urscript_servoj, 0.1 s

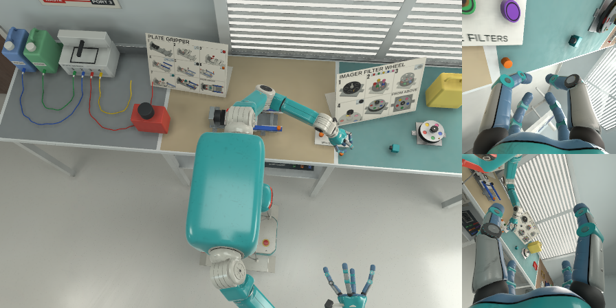R joints 40 42 9 97 128 -89 28, 421 -233 531, -10 99 -7, 92 12 36, 126, tips 0 -73 123, 72 0 123, 0 72 123, -72 0 123. L joints 10 46 -20 101 -143 49 81, 512 354 106, 67 -18 -72, 51 82 26, 33, tips 0 23 123, 24 0 123, 0 -24 123, -23 0 123. Torso joints 617. Base. Camera 129 -315 1814, -9 32 -94, 99 10 -6
servoj([0.7046, 0.7326, 0.1563, 1.6900, 2.2410, -1.5520, 0.4917]) # right
rq_move(0) # right
set_thumb([0.000, -0.073, 0.123]) # right
set_index([0.072, 0.000, 0.123]) # right
set_middle([0.000, 0.072, 0.123]) # right
set_ring([-0.072, 0.000, 0.123]) # right
servoj([0.1693, 0.7976, -0.3542, 1.7702, -2.4951, 0.8582, 1.4116]) # left
rq_move(188) # left
set_thumb([0.000, 0.023, 0.123]) # left
set_index([0.024, 0.000, 0.123]) # left
set_middle([0.000, -0.024, 0.123]) # left
set_ring([-0.023, 0.000, 0.123]) # left
set_torso([0.617])
set_base([0.000, 0.000, 0.0000])

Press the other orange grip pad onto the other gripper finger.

servoj([0.7052, 0.7324, 0.1556, 1.6871, 2.2410, -1.5533, 0.4903]) # right
servoj([0.3178, 0.8076, -0.4458, 1.6702, -2.4011, 1.0762, 1.3699]) # left
rq_move(187) # left
set_base([0.000, 0.000, 0.0001])
